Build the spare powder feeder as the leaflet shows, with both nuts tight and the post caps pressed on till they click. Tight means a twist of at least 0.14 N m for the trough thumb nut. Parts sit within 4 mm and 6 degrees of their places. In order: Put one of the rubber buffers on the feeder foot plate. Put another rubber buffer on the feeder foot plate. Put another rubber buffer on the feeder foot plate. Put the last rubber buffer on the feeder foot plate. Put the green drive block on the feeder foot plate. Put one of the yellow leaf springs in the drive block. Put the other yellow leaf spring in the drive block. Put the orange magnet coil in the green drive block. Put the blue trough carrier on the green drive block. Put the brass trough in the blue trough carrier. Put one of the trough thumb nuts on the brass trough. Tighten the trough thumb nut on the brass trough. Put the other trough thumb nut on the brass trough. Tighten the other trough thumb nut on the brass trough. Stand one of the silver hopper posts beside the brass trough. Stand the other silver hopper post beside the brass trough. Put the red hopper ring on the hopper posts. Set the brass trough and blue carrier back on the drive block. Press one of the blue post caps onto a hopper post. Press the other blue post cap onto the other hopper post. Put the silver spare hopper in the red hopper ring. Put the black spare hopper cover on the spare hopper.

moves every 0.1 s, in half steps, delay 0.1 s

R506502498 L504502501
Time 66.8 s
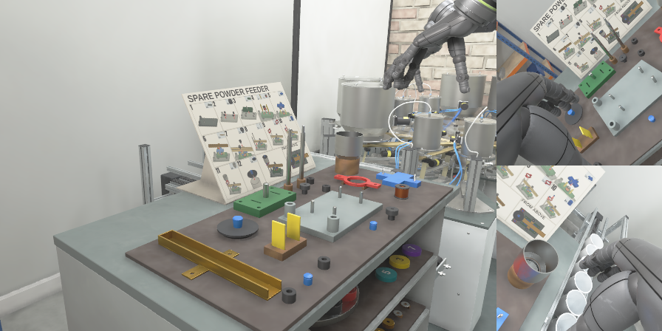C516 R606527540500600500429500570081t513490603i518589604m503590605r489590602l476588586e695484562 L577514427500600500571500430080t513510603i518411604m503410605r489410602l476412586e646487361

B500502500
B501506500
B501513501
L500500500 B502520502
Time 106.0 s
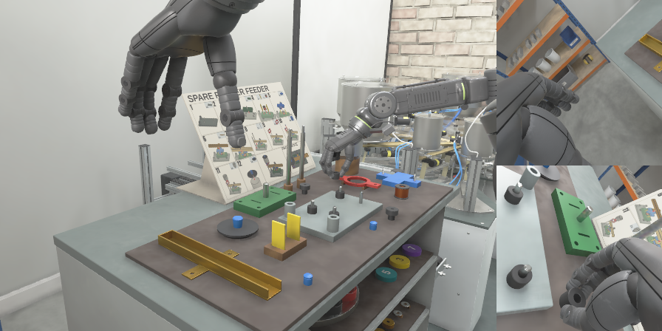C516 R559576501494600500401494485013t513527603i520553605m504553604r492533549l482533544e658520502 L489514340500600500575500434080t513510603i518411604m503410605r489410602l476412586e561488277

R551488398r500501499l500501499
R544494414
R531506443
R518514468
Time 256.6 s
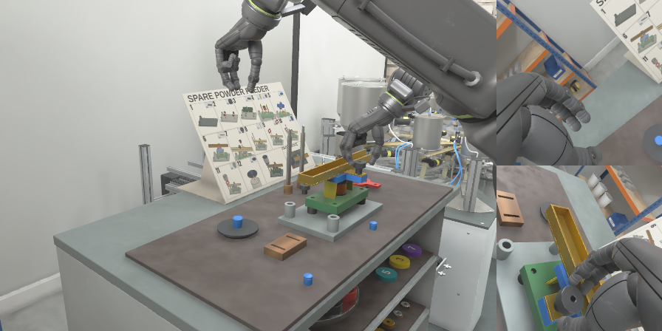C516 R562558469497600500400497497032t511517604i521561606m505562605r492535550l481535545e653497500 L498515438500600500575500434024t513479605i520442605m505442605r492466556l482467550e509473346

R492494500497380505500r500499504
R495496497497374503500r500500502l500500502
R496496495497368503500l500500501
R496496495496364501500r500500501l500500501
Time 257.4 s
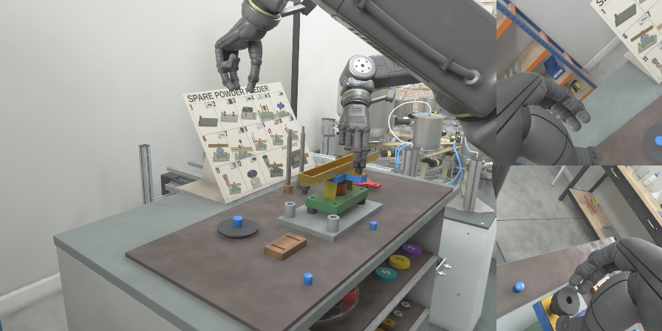C516 R560558469499600494496494400031t512517604i520561606m506561606r492534555l482533550e629505502 L498515438500600500575500434024t513479605i520442605m505442605r492466556l482467550e508473346

R501500498502456499500
R502498501502484499500
R504498501
hold
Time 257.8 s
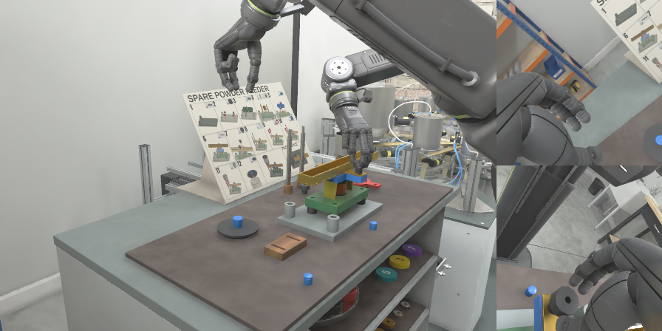C516 R560558469501600494523494403031t512517604i520561606m506561606r492534556l482533550e622498499 L498515438500600500575500434024t513479605i520442605m505442605r492466556l482467550e509473346

hold
hold
R504504499t500502501i500496500m500497500
R504508501t500504501i500494500m500494500
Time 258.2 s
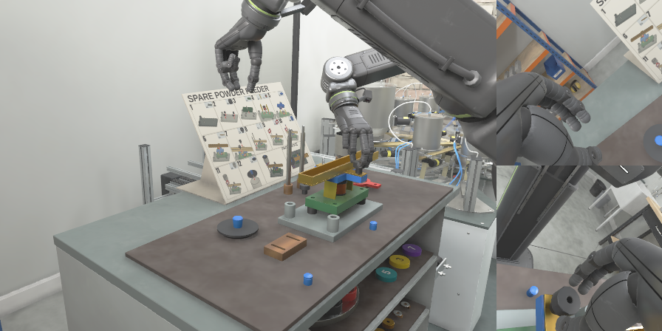C516 R560558469501600494523493403031t512517604i520561606m506561606r492534556l482533550e622498498 L498515438500600500575500434024t513479605i520442605m505442605r492466556l482467550e508473346

Rt500505500i500494500
R504504501500508500500t500506500i500494500m500494500
R504502501500546500500t501507499i500496499m500497499
R504502501500582500500t502518495i499491497m499493497r500500498l500500498
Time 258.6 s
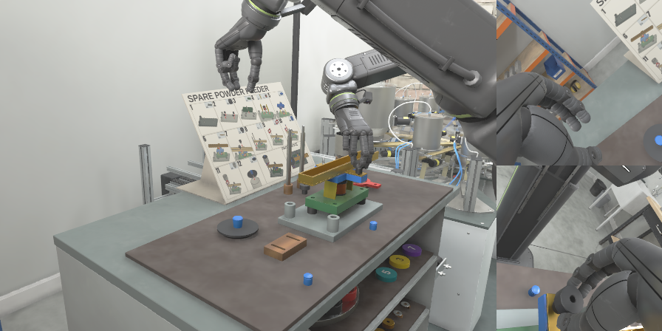C516 R560559469501600494521494402023t512520605i520556606m506555606r492534556l482533550e624498499 L498515438500600500575500434024t513479605i520442605m505442605r492466556l482467550e508473346

R502500501500580500500t504528489i498486495m499488494l501500498
Rt506529488i497485495m499487494r500500497
Rt508529488i497482494m500486494l501501498
Rt509524491i497484495m500487495r500500498
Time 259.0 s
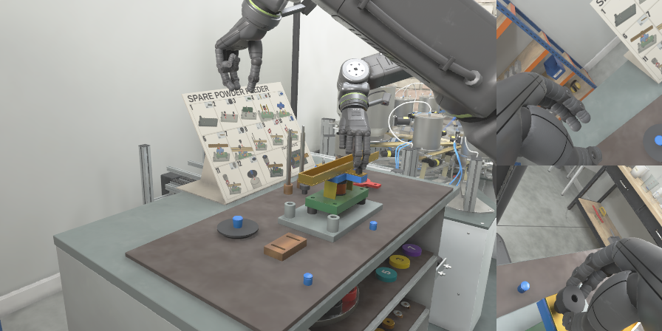C516 R561559469499600494485494401018t508524604i521556606m505554605r492534553l483533548e633498501 L498515438500600500575500434024t513479605i520442605m505442605r492466556l482467550e508473346

Rt510526490i497483494m499486494r500500498l500500498
Rt510527489i497483494r500500498l500500498
R504500499500518500500t510525490i497484494m499487494r500500498
R504500501500550500500t510524491i497485495m500489495r500500498l500500498e545508506
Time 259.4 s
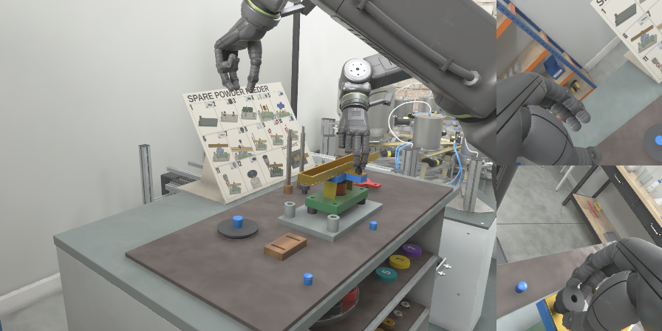C516 R560559469499600494483494402018t508524604i521555605m505553605r492534551l482533545e634499501 L498515438500600500575500434024t513479605i520442605m505442605r492466556l482467550e508473346

R504500499500564500500t511523492r500500498
Rt511522492i497486495r500501498l500501499
R502498499501526502500t512521493m499490496l500501499
Rt513521493i498487496
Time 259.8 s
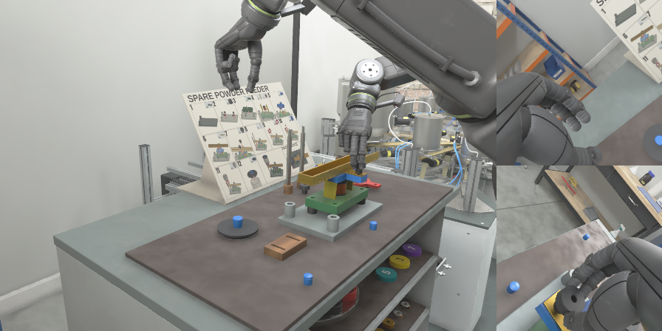C516 R561559469497600494457494410017t507524604i520555605m505553605r492534548l482534544e641499502 L498515438500600500575500434024t513479605i520442605m505442605r492466556l482467550e508473346

Rt514521493r500501499l500501499
Ri497487496m500491496
R504498499500506500500t514519493
R504500499500532500500t514519494m500492497r499501499
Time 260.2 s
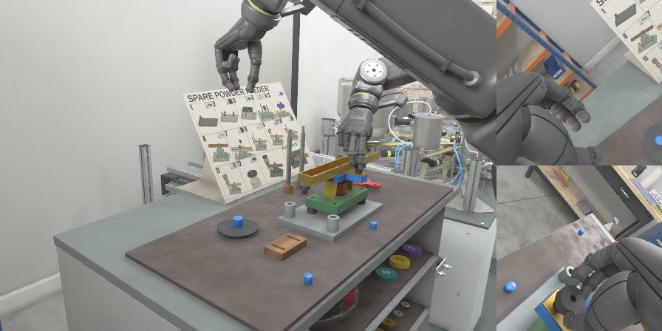C516 R560559469497600495454494411017t508524604i521555606m505553605r492535547l482535543e641499502 L498515438500600500575500434024t513479605i520442605m505442605r492466556l482467550e508473346

R504498499500556500500t514518494i497487496e544502500
R504498499500554500500t514519494
R504498499498536501500
hold
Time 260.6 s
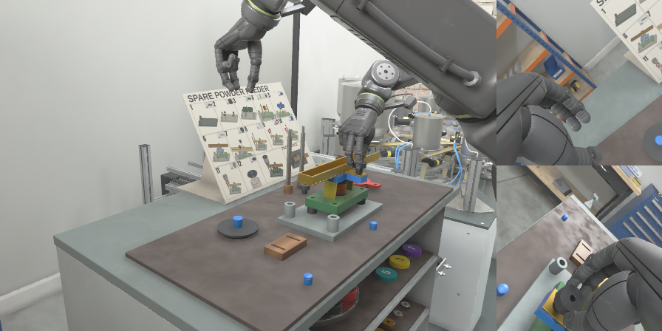C516 R561559469496600495434494425017t508524604i520555606m505553605r491536547l482535543e647499501 L498515438500600500575500434024t513479605i520442605m505442605r492466556l482467550e508473346

hold
Rt513517494i497488496
Rm500493497
R504498499502506499500t513516495
R504498499502516499500t514518494i498486495m500492496
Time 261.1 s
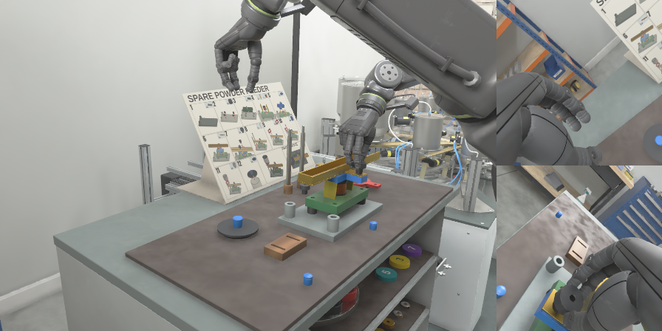C516 R561559470496600495432493427017t508524604i520555606m505553605r491536547l482535543e648499501 L498515438500600500575500434024t513479605i520442605m505442605r492466556l482467550e509473346

R504498499500520500500t514520493
R504498499500516500500m499491496
Rt515521492i497485494
hold
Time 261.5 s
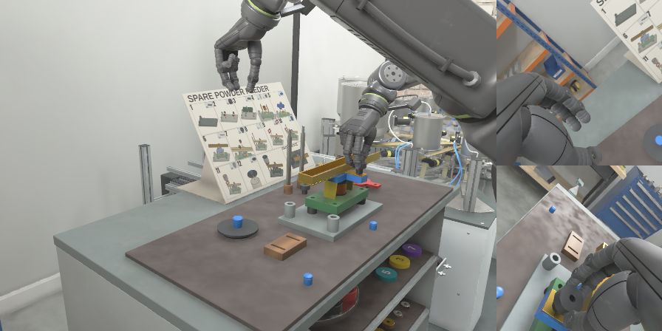C516 R561559470496600496426494433016t508525604i521555605m504553605r491536547l482535543e649498501 L498515438500600500575500434024t513479605i520442605m505442605r492466556l482467550e509473346

hold
Rt515522492i496483494
R504498499500504500500t516523491
R504498499500512500500
R504498499500520500500t515522492i497484495
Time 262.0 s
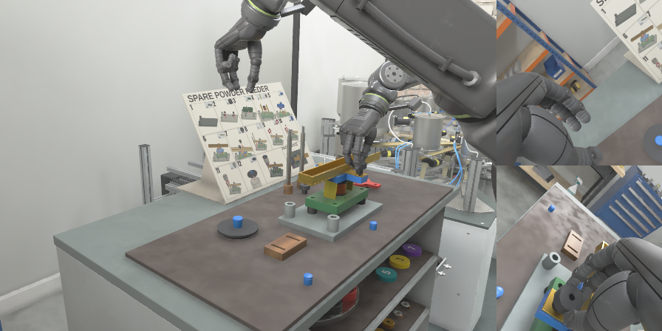C516 R561559470496600496425494434016t508525604i520556606m504552604r491536547l482535543e649498501 L498515438500600500575500434024t513479605i520442605m505442605r492466556l482467550e509473346

Rt515521492i497485495
R503496497500512500500t515519493m501493497
Rt514517494i496485495m501494498
Rt513516495i497486496m501495498
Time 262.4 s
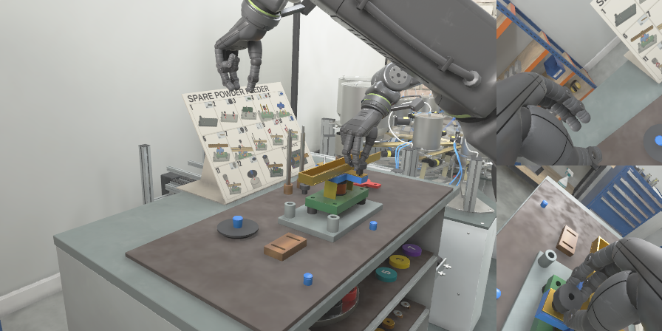C516 R561559470495600496421494439015t508526604i521556606m504551604r491536547l482535543e650497501 L498515438500600500575500434024t513479605i520442605m505442605r492466556l482467550e509473346

Rt513515495i497487496
Rt512513496i497488496m500496498
R500498500502476499500t511512497m500497499
R496498499502432499500t511511497i497489497
R493498498500414500500t512513496i497488496
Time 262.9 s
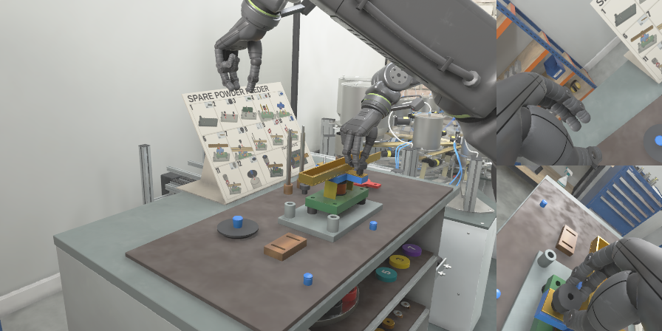C516 R561559470496600496424494435016t509525604i521556606m505552604r491536547l482535543e648499501 L498515438500600500575500434024t513479605i520442605m505442605r492466556l482467550e509473346

R494496495497434503500t511514495i497486495
Rt508516495i497485495
R501496496499490502500t506518494i497483495m500498499
R503498497t505523491i497481493m500496498
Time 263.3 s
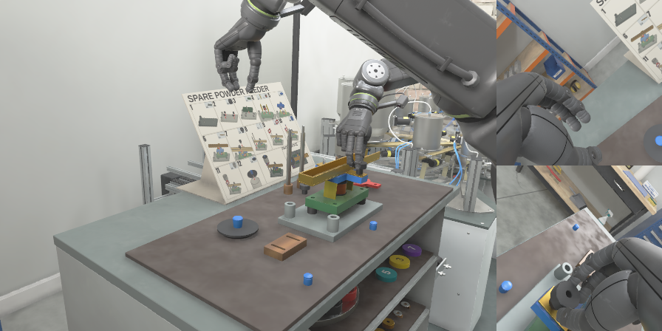C516 R560559470497600494450493413017t515524604i521557606m505550604r491536547l482535543e642502502 L497515438500600500575500434024t513479605i520442605m505442605r492466556l482467550e509473346

hold
Rt504523491
Rt503517494i497486495m500498499
Rt501506499i499495499m500499500
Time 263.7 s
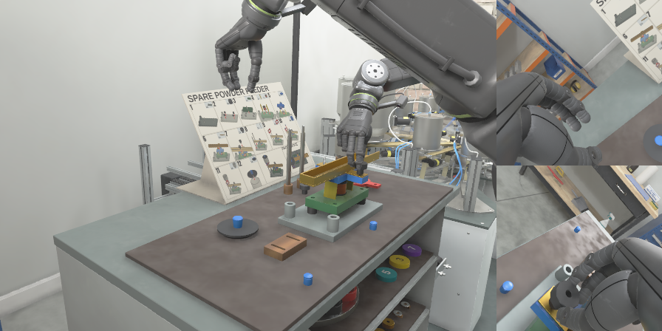C516 R560559470497600494451493413015t515525604i521557606m505549604r491536547l482535543e642503502 L498515438500600500575500434024t513479605i520442605m505442605r492466556l482467550e509473346

R501496498502500499500t500499500i500501500m500501500
Rt501498500i500501500m500502500
Rt501498500i500502500m500502500
Rt501498500i500502500m500503500
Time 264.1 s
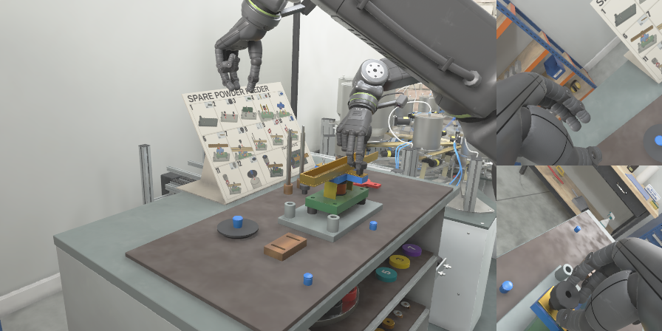C516 R560559470497600495451494413019t514522605i521559606m505550604r491536547l482535543e642502502 L498515438500600500575500434024t513479605i520442605m505442605r492466556l482467550e509473346

Rt500495500i500505500m500508501r500499501l500500501
Rt499492500i499506500m500513501
Rt498493500r500500504l501498504
Rt498496500i499502499r500499503l501497504
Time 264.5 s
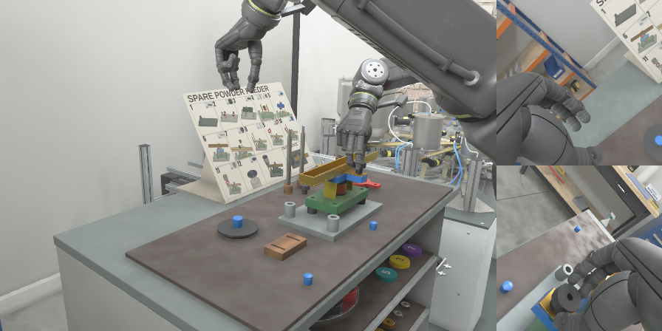C516 R560559470497600495451494413034t514516605i521564606m505561605r491535548l481535543e642502502 L498515438500600500575500434024t513479605i520442605m505442605r492466556l482467550e509473346

Rr500499506l500498505
Rt499500500l500500503
Rr500500504l500501502
Rl501500501
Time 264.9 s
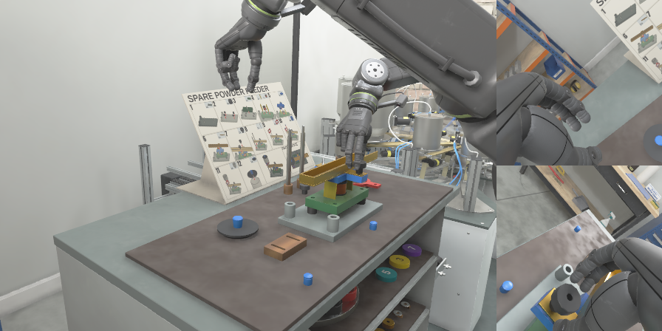C516 R560559470497600495451494413039t513514605i520565605m505564605r491534554l482533549e642502502 L498515438500600500575500434024t513479605i520442605m505442605r492466556l482467550e508473346

hold
Rl500500501
R501496498
R501488498
R501478498
R502470499e501486498
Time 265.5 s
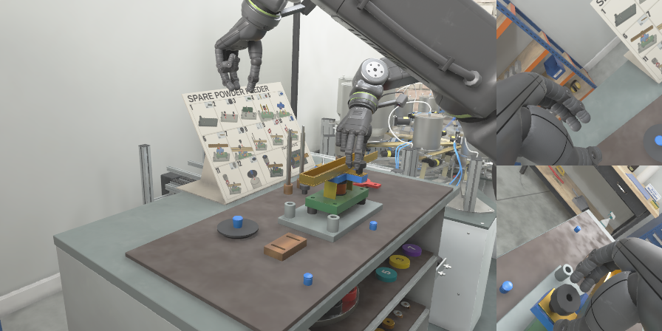C516 R560558470497600495451494413039t513514605i520565605m505564605r491534555l482533550e642502502 L498515438500600500575500434024t513479605i520442605m505442605r492466556l482467550e508473346

R502466499500502500500e499482496
R497468505500510500500
R493476512500520500500
R490484522500532500500
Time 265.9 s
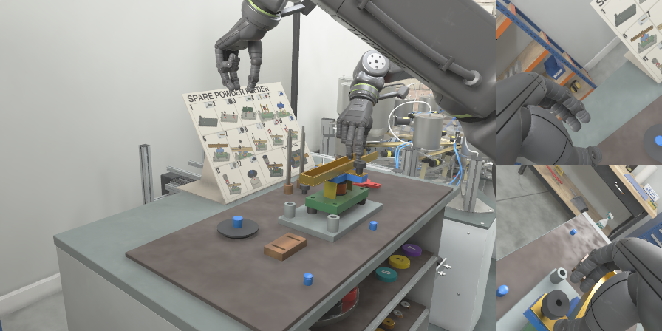C516 R560554470497600495450494414039t513514605i520565605m505564605r491534555l482533550e643500502 L498515438500600500575500434024t513479605i520442605m505442605r492466556l482467550e508473346

R487492527500542500500
R484494532500548500500
R482496532500550500500e515484496
R482496532500550500500e511480495
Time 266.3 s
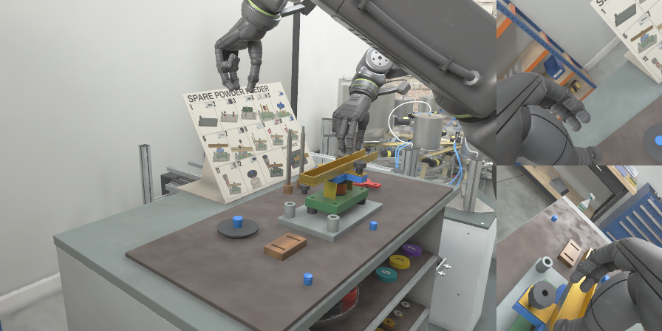C516 R557552475496600496431494428039t513514605i520565605m505564605r491534555l482533550e646498501 L498515438500600500575500434024t513479605i520442605m505442605r492466556l482467550e508473346

R482496532501550502500e508476493
R482496532501552502500
R483496534501552502500
R483496534500552500500e501486496
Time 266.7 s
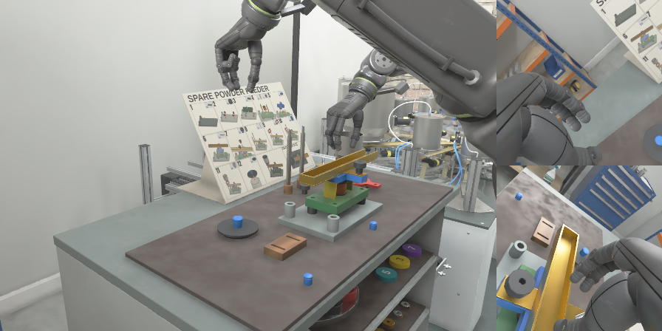C516 R554552480495600497413494451039t513514605i520565605m505564605r491534555l482533550e648494500 L498515438500600500575500434024t513479605i520442605m505442605r492466556l482467550e508473346

R480494533502550499500e495492497
R480496533502550499500e496502501
R480494533502550501500e494504502
R482496532501552502500e492500500
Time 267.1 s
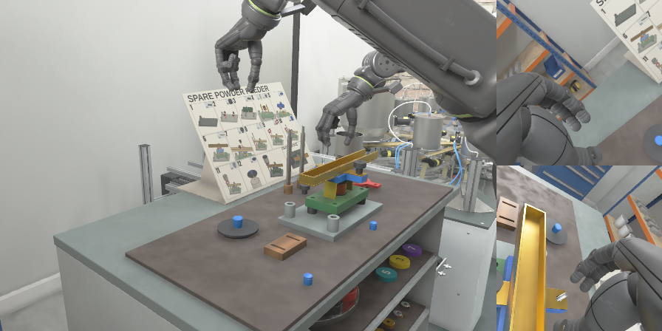C516 R550551486495600498403494477039t513514605i520565605m505564605r491534555l482533550e648493500 L498515438500600500575500434024t513479605i520442605m505442605r492466556l482467550e508473346

R482496532501552502500e487496500
R482496532500552500500e484498501
R480496533502550499500
R480496533502550499500
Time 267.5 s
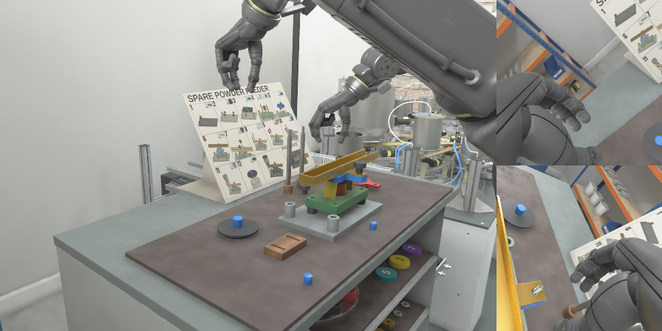C516 R547551492494600500400494506039t513514605i520565605m505564605r491534555l482533550e646493500 L498515438500600500575500434024t513479605i520442605m505442605r492466556l482467550e508473346

R480496533502550501500
R482496532501552502500
R482496532501552502500
R482498532500552500500
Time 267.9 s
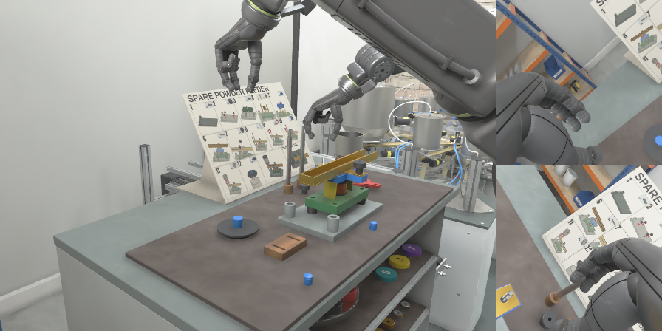C516 R544550497494600502405494530039t513514605i520565605m505564605r491534555l482533550e642491500 L498515438500600500575500434024t513479605i520442605m505442605r492466556l482467550e508473346

R480500533502552499500e454486493
R480508533502552499500e450488492
R480516533502550499500e448496492
R482538532502548501500e446508495
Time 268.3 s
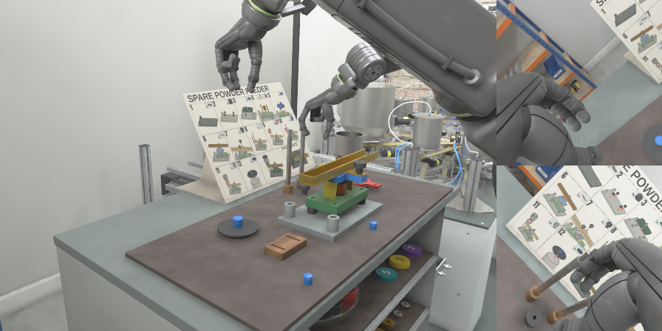C516 R541551504495600503420494560039t513514605i520565605m505564605r491534555l482533550e634489498 L498515438500600500575500434024t513479605i520442605m505442605r492466556l482467550e508473346

R484562530501546502500e441522496
R490592522501532502500e447542503
R495608510500518500500e462568511
R501602502e475572514
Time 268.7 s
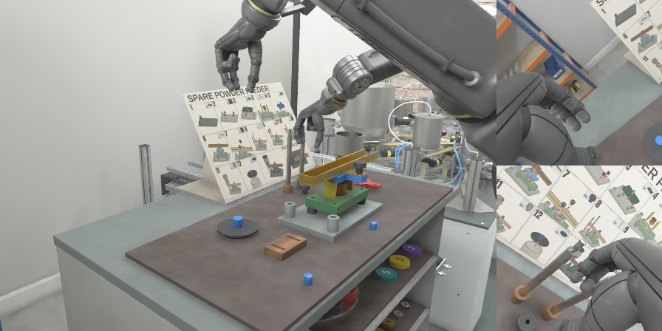C516 R538562508496600504436494577039t513514605i520565605m505564605r491534555l482533550e626495499 L498515438500600500575500434024t513479605i520442605m505442605r492466556l482467550e509473346

R502582499
R504548499
R503524497
hold
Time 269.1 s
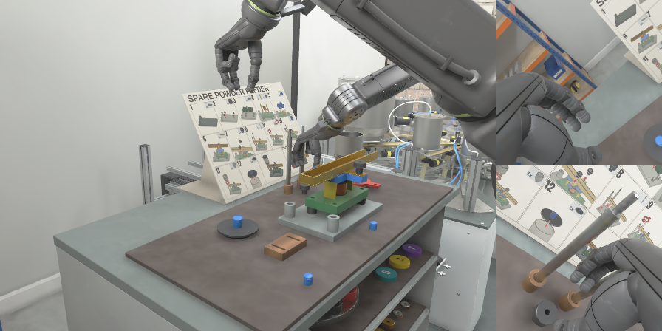C516 R538574509496600504437494577039t513514605i520565605m505564605r491534555l482533550e624502500 L498515438500600500575500434024t513479605i520442605m505442605r492466556l482467550e508473346

R501500498
hold
hold
R500514500
R500530500
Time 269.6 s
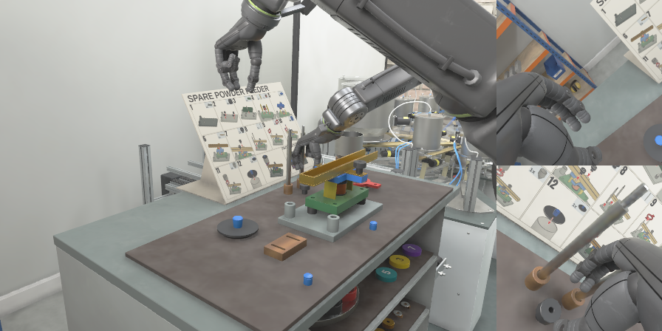C516 R538575509496600504437494577039t513514605i520565605m505564605r491534555l482533550e624503500 L498515438500600500575500434024t513479605i520442605m505442605r492466556l482467550e508473346

R498544499
R498548499
R499544498
R501538498
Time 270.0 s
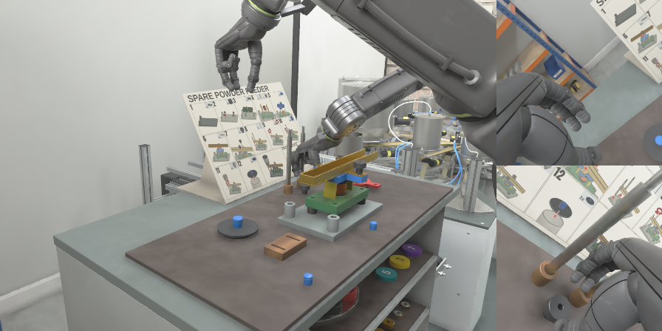C516 R537582509496600504437494577039t513514605i520565605m505564605r491534555l482533550e622507500 L498515438500600500575500434024t513479605i520442605m505442605r492466556l482467550e508473346

hold
R502512499
hold
hold
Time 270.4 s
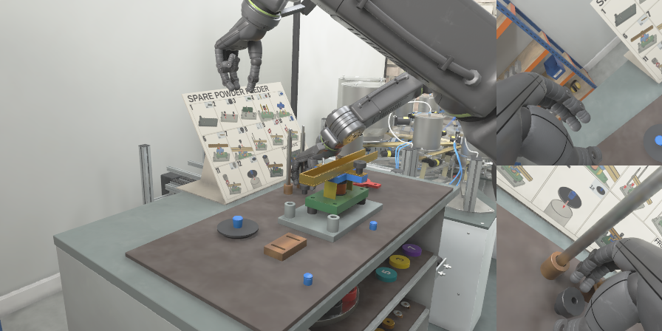C516 R537586509496600504437494577039t513514605i520565605m505564605r491534555l482533550e621509500 L498515438500600500575500434024t513479605i520442605m505442605r492466556l482467550e508473346

hold
hold
Rt500506500i500495500m500495500
R503500497t500512500i500489500m500489500
Rt500512500i500488500m500489500
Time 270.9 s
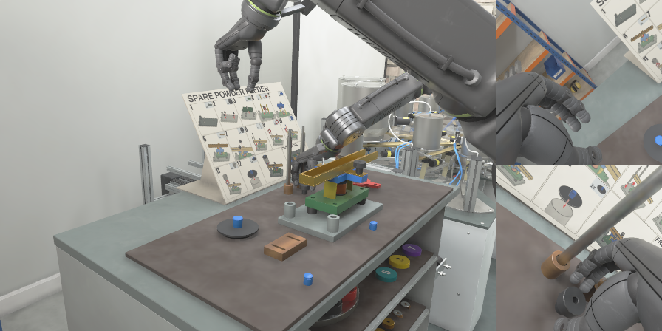C516 R537586509496600504437494577029t513519605i520560605m505560605r491534555l482533550e621509500 L498515438500600500575500434024t513479605i520442605m505442605r492466556l482467550e508473346

Rt500504499i499499500m500499500
Rt501512496i499496499m500496498r500500498l501500498
Rt502523491i498491496m500490495
Rt503527489i498486495m500486494r500500497
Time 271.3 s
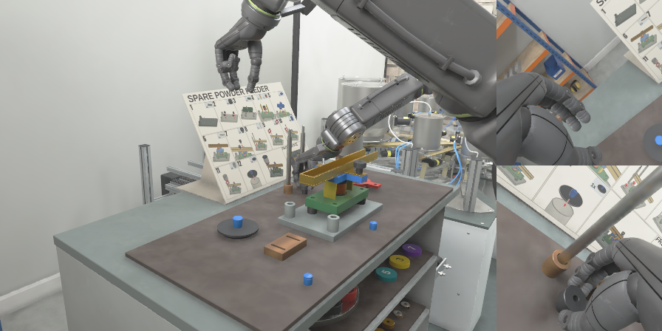C516 R538586509496600504437494577021t513524604i520558605m505557605r491534554l482533549e621509500 L498515438500600500575500434024t513479605i520442605m505442605r492466556l482467550e508473346

R500494500t503524490l501500498
R502472499t503525490i498485496m500486495r500500498e499482498
R502442499r500500498l500500498e503466497
R501404498r500500498l500500498e513446496
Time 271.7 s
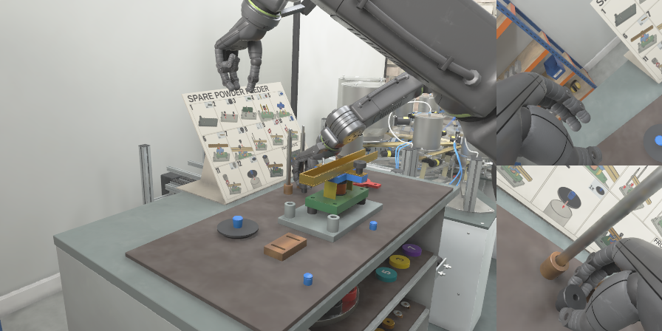C516 R538584509496600504437494577019t513525604i519557605m505556605r492534552l483533547e622509500 L498515438500600500575500434024t513479605i520442605m505442605r492466556l482467550e508473346

R501378498e521434494
R502366493500492500500t502526489m499487494r500500498l500500498
R504372491500484500500
R506398486500470500500
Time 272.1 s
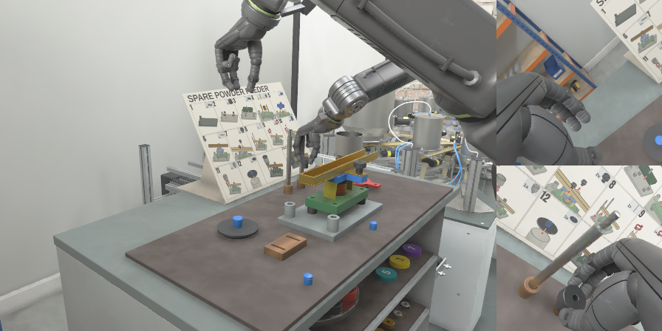C516 R538563508496600504434494575019t513525604i519557605m505555605r492534549l482533544e627497499 L498515438500600500575500434024t513479605i520442605m505442605r492466556l482467550e508473346

R508428483500460500500r500501498l500501499
R509456481500452500500
R509470481500450500500
R506478479500448500500e530496502
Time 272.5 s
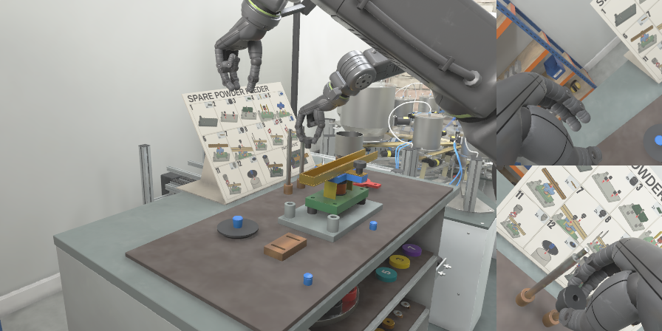C516 R539554506495600504420494560019t513525604i519557605m504555605r492535548l482534543e632494500 L498515438500600500575500434024t513479605i520442605m505442605r492466556l482467550e508473346

R508484479500448500500
R508488477500448500500
R508490477500448500500
R508492479500448500500
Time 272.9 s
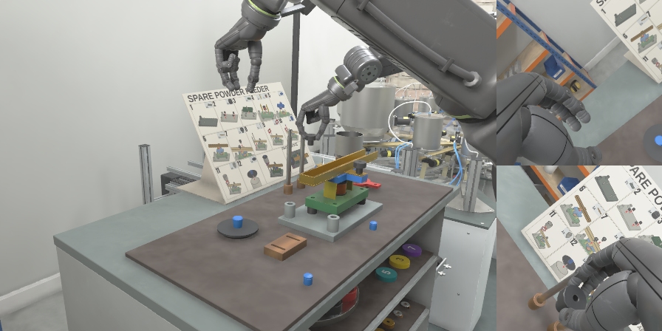C516 R540551502494600502405494531019t513525604i519557605m504555605r492535548l482534543e638494500 L498515438500600500575500434024t513479605i520442605m505442605r492466556l482467550e509473346

R508494479500450500500
R506496479498450501500
R506496479498450501500
R508496479498448501500
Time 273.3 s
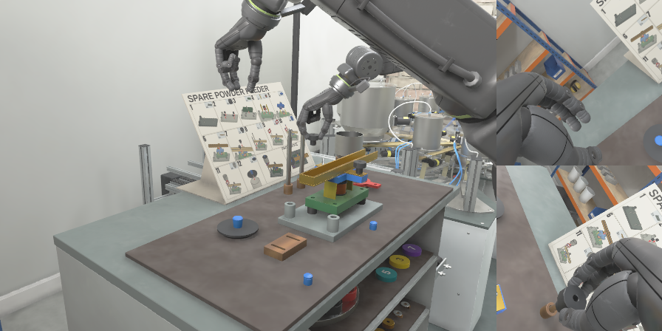C516 R541551499494600500400494503019t513525604i519557605m504555605r492535548l482534543e640497501 L498515438500600500575500434024t513479605i520442605m505442605r492466556l482467550e509473346

R508498479501448502500
R508498477501448502500e491522505
R508498477501448502500t501525490r500501499l500501499
R508498477500448500500
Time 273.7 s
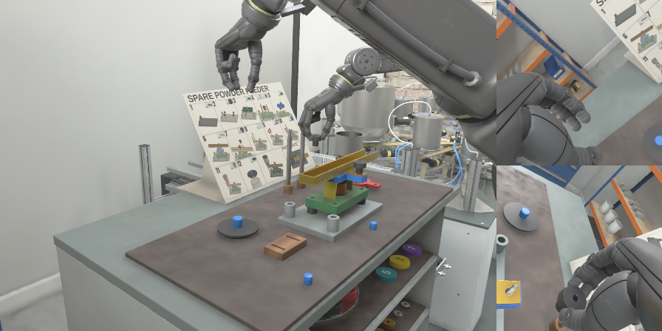C516 R542551495494600499404494474019t513525604i519557605m504555605r492535547l482534543e640501502 L498515438500600500575500434024t513479605i520442605m505442605r492466556l482467550e509473346

R508498477500448500500
R506498477500448500500
R506498477500448500500
R506498477500448500500
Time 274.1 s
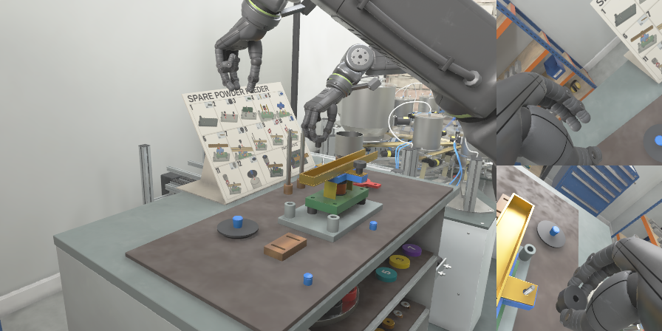C516 R543550492495600497413494451019t512525604i519556605m504555605r492536547l482535542e638504502 L498515438500600500575500434024t513479605i520442605m505442605r492466556l482467550e508473346

R508498479500448500500
R508498479500450500500e466510497
R508498479500450500500e463506496
R508498477500450500500
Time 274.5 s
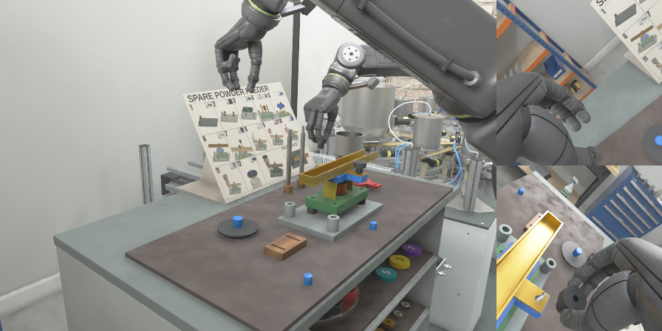C516 R544550489496600496434494425019t512525604i519556605m504555605r492536547l482535542e633507502 L498515438500600500575500434024t513479605i520442605m505442605r492466556l482467550e509473346

R506498477500450500500
R506502479500452500500
R505504482500456500500
R506512486499468498500
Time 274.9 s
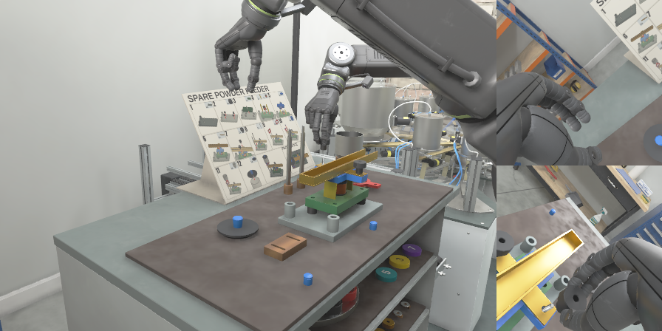C516 R545551486497600495456494410019t512525604i519556605m504555605r492536547l482535542e627509502 L498515438500600500575500434024t513479605i520442605m505442605r492466556l482467550e509473346

R505516488499480498500
R502514493
hold
hold
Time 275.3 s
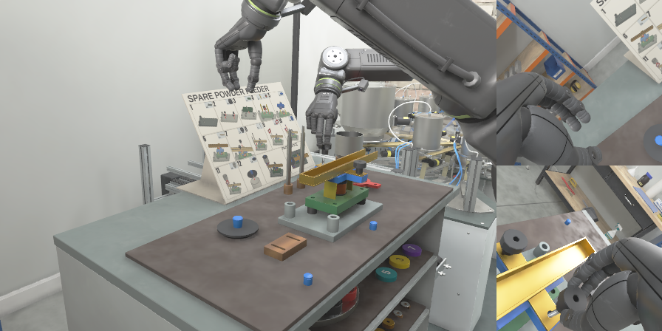C516 R545553484498600494465494407019t512525604i519556605m504555605r492536547l482535542e625510501 L498515438500600500575500434024t513479605i520442605m505442605r492466556l482467550e509473346

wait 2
R500502500499500498500
R496504501499500496500
R496506501
R498506501
